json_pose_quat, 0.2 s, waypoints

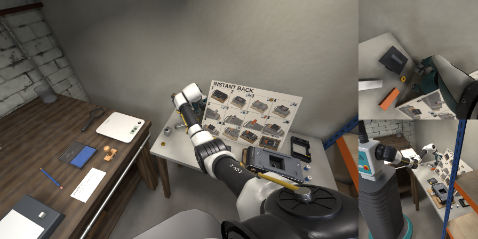R 603 -425 939, -17 -18 -97, 79 -61 -2, 32, tips 15 23 125, 24 70 125, 6 70 125, -10 41 66, -21 39 60. Base. Head -26 46. Camera 66 -40 1537, 63 -30 -72, -44 -90 0
{"arm": {"position": [0.603, -0.425, 0.939], "rotation": [0.045, 0.890, 0.440, -0.115], "gripper": 0.032, "thumb": [0.015, 0.023, 0.125], "index": [0.024, 0.070, 0.125], "middle": [0.006, 0.070, 0.125], "ring": [-0.010, 0.041, 0.066], "little": [-0.021, 0.039, 0.060]}, "base": [0.000, 0.000, 0.000], "head": [-0.450, 0.798]}

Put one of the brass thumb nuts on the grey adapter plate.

{"arm": {"position": [0.603, -0.424, 0.920], "rotation": [0.046, 0.890, 0.440, -0.114], "thumb": [0.015, 0.023, 0.124], "middle": [0.006, 0.071, 0.125]}}
